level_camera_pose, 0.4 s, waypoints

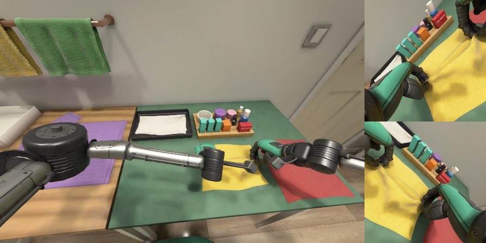R 297 468 265, -1 100 -1, -22 1 97, 0, tips 17 45 121, 23 59 125, 5 56 124, -10 43 56, -22 42 51. L 106 488 261, 0 100 1, -13 1 -99, 0, tips 17 -48 118, 23 -60 124, 6 -58 123, -10 -41 58, -21 -40 52. Base. Head -5 36. Camera 1282, 1 70 72, 100 -1 0
R574617316499600499478501597000t500500500i500500500m500500500r500500500l500500500 L526622315500600501487501401000t500500500i500500500m500500500r500500500l500500500 B500500500 E500500

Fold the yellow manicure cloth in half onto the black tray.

Rt501519491i498486495m500489494l501499500 L526623317500600501487500401000t501488495i499511496m499509496r499499498l500499499
